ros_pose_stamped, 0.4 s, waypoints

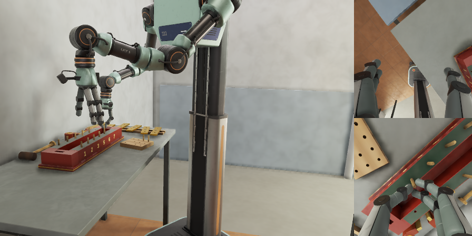R 297 -387 880, 13 8 -99, 99 -1 13, 0, tips 0 -8 145, 12 13 147, -12 4 144. L 601 154 1055, 0 0 -100, 0 -100 0, 126, tips 0 75 145, 12 -74 147, -12 -74 147. Base. Camera 923 969 1222, -63 -75 -20, -77 64 2
right_pose: {position: {x: 0.2973, y: -0.3867, z: 0.8800}, orientation: {x: 0.706, y: 0.704, z: 0.073, w: 0.018}}
right_gripper: {position: 0.0000}
right_thumb: {thumb_x: 0.0000, thumb_y: -0.0080, thumb_z: 0.1448}
right_index: {index_x: 0.0115, index_y: 0.0129, index_z: 0.1471}
right_middle: {middle_x: -0.0115, middle_y: 0.0038, middle_z: 0.1440}
left_pose: {position: {x: 0.6010, y: 0.1539, z: 1.0549}, orientation: {x: -1.000, y: -0.001, z: 0.001, w: 0.001}}
left_gripper: {position: 0.1261}
left_thumb: {thumb_x: 0.0000, thumb_y: 0.0751, thumb_z: 0.1454}
left_index: {index_x: 0.0115, index_y: -0.0741, index_z: 0.1465}
left_middle: {middle_x: -0.0115, middle_y: -0.0741, middle_z: 0.1465}
base: {forward: 0.0000, left: 0.0000, turn_left: 0.000}

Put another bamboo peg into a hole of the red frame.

right_pose: {position: {x: 0.2977, y: -0.3862, z: 0.8836}, orientation: {x: 0.706, y: 0.704, z: 0.073, w: 0.019}}
right_gripper: {position: 0.0136}
right_thumb: {thumb_x: 0.0000, thumb_y: -0.0160, thumb_z: 0.1448}
right_index: {index_x: 0.0115, index_y: 0.0167, index_z: 0.1461}
right_middle: {middle_x: -0.0115, middle_y: 0.0141, middle_z: 0.1462}
left_pose: {position: {x: 0.6007, y: 0.1539, z: 1.0550}, orientation: {x: -1.000, y: 0.000, z: 0.002, w: 0.000}}
base: {forward: 0.0002, left: 0.0000, turn_left: 0.000}
